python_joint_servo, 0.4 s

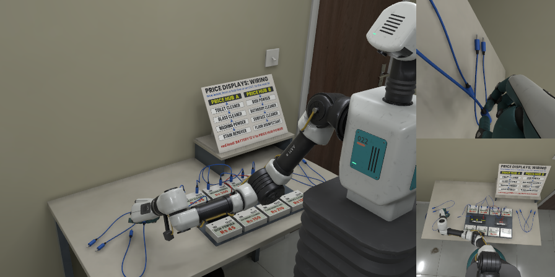R joints 12 24 74 -27 -67 21, 434 -553 54, -31 -56 -77, 88 -48 0, 2, tips 18 34 106, 18 58 108, 6 45 63, -10 42 56, -22 41 51. Torso joints 430. Base. Camera 888 498 899, -51 -75 -42, -83 55 2
arm.servo_j([0.201, 0.416, 1.295, -0.470, -1.161, 0.369])
arm.gripper.move(0.002)
arm.move_thumb(0.018, 0.034, 0.106)
arm.move_index(0.018, 0.058, 0.108)
arm.move_middle(0.006, 0.045, 0.063)
arm.move_ring(-0.010, 0.042, 0.056)
arm.move_little(-0.022, 0.041, 0.051)
torso.move(0.430)
base.move(0.000, 0.000, 0.000)

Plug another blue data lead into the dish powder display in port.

arm.servo_j([0.050, 0.473, 1.599, -0.422, -1.328, 0.593])
arm.gripper.move(0.000)
arm.move_thumb(0.019, 0.041, 0.104)
arm.move_index(0.019, 0.053, 0.105)
arm.move_ring(-0.011, 0.043, 0.056)
arm.move_little(-0.022, 0.042, 0.050)
